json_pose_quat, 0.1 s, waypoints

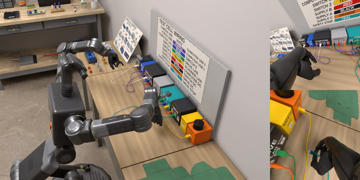R 569 -110 52, 28 36 -89, -17 -90 -41, 0, tips 18 37 105, 19 56 107, 6 45 63, -10 43 55, -22 42 51. L 417 316 242, 13 -23 -97, -87 -50 0, 11, tips 15 -28 125, 15 -66 126, 6 -43 74, -10 -40 66, -21 -39 59. Base. Camera 7 -1188 1183, 28 75 -59, 94 -35 0
{"right": {"position": [0.569, -0.110, 0.052], "rotation": [0.198, -0.966, 0.113, -0.121], "gripper": 0.000, "thumb": [0.018, 0.037, 0.105], "index": [0.019, 0.056, 0.107], "middle": [0.006, 0.045, 0.063], "ring": [-0.010, 0.043, 0.055], "little": [-0.022, 0.042, 0.051]}, "left": {"position": [0.417, 0.316, 0.242], "rotation": [0.066, 0.857, -0.498, 0.114], "gripper": 0.011, "thumb": [0.015, -0.028, 0.125], "index": [0.015, -0.066, 0.126], "middle": [0.006, -0.043, 0.074], "ring": [-0.010, -0.040, 0.066], "little": [-0.021, -0.039, 0.059]}, "base": [0.000, 0.000, 0.000]}

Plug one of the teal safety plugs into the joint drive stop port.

{"right": {"position": [0.610, -0.123, 0.044], "rotation": [0.220, -0.967, 0.056, -0.117], "thumb": [0.021, 0.055, 0.094], "index": [0.023, 0.037, 0.093], "ring": [-0.010, 0.042, 0.056], "little": [-0.021, 0.042, 0.051]}, "left": {"position": [0.417, 0.316, 0.241], "gripper": 0.012, "thumb": [0.015, -0.028, 0.124], "index": [0.015, -0.066, 0.125], "middle": [0.006, -0.044, 0.074]}, "base": [0.000, 0.000, -0.001]}
